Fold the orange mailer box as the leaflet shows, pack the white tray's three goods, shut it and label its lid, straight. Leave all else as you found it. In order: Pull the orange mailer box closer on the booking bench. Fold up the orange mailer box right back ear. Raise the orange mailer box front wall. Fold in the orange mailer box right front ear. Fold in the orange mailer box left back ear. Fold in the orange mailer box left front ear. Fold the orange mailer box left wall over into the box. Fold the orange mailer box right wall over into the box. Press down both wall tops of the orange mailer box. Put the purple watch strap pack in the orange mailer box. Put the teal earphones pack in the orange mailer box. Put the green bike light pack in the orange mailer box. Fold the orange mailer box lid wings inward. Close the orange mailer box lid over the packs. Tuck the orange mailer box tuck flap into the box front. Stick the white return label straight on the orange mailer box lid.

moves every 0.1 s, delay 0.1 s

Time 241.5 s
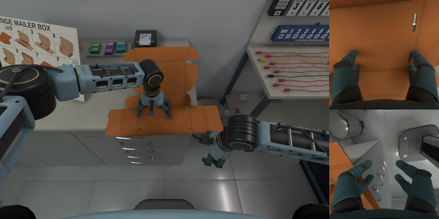C556 R543643302491599513484512402049t519467631i519533631m481533631r481467631e619577268 L492646346500600500400500504112t519566631i519434631m481434632r481566631e431566306 E500556

hold
Lm500499499
R500500502 Lt499499501
R502498512500498500500
R504495525500496500500
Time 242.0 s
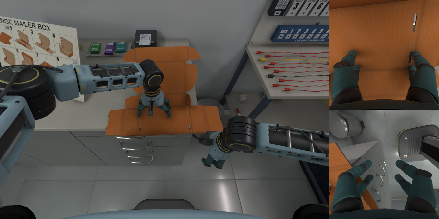C556 R544644302491599513484512402049t519467631i519533631m481533631r481467631e619577268 L492646346500600500400500504112t518566631i519434631m481434631r481566631e431566306 E500556

R502490536499496500500 Lt500499501
R497486542497497500500e489496523 Li500504502
R488485542494499500500
R477486539491500499500
R466491531490500499500
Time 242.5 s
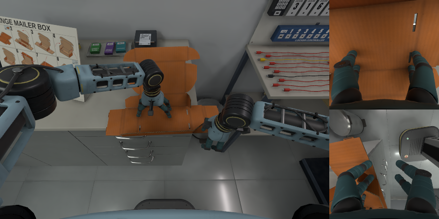C556 R543640316491599509488508401049t519467631i519533631m481533631r481468631e616576274 L491646346500600500400500504112t519566631i519434631m481434631r481566631e431566306 E500556

R459497521491500499500 Lt500498500r500497500
R456501508
R458504497r500498500 Li500504501
R464506487
R471508482 Lr500498501
